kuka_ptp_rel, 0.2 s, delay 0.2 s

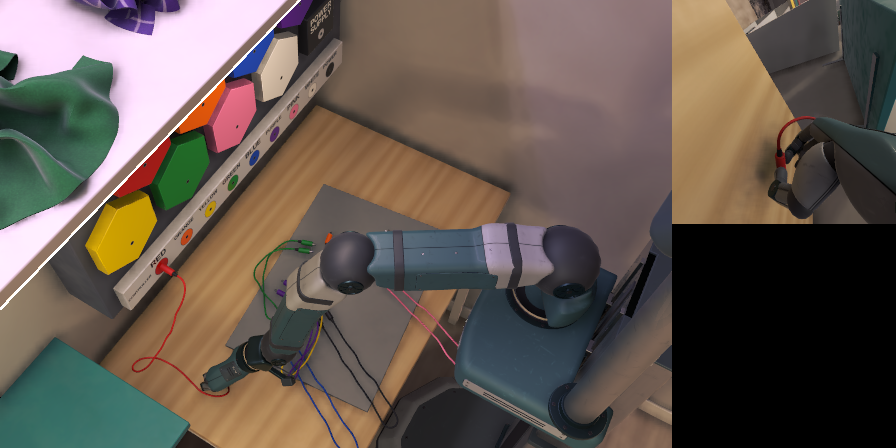R joints -31 85 79 -31 -45, 599 305 13, 47 -22 -86, 42 91 0, 2, tips 18 34 106, 18 58 108, 6 44 66. Torso joints 836. Base. Camera 95 681 1493, 27 -48 -83, -86 -51 1

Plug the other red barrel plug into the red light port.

PTP_REL {A1 0.00, A2 0.02, A3 -0.05, A4 0.04, A5 0.00}
GRIP(0.0)
